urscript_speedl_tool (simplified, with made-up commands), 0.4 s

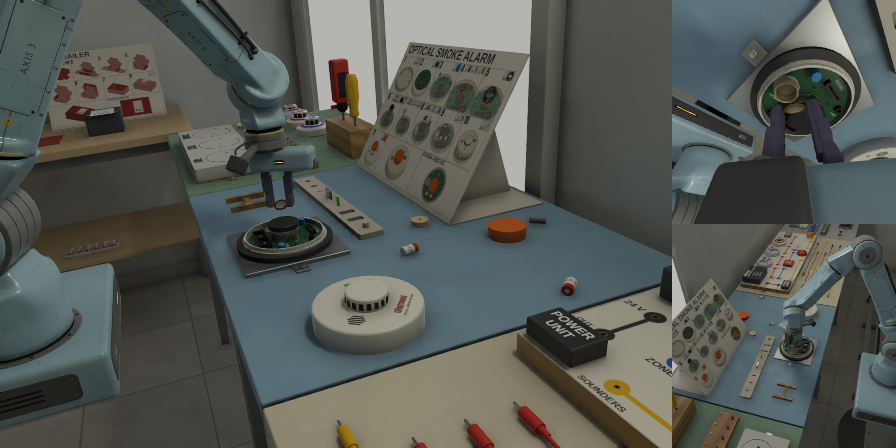R -136 314 894, 0 100 -3, 98 -1 -17, 23. Base. Camera 384, -4 38 92, 100 9 0

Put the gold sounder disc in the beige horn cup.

speedl(in_tool([0.000, -0.012, 0.031, 0.00, 0.05, 0.01]), a=5)
rq_move(188)
set_base([0.000, 0.000, 0.000])
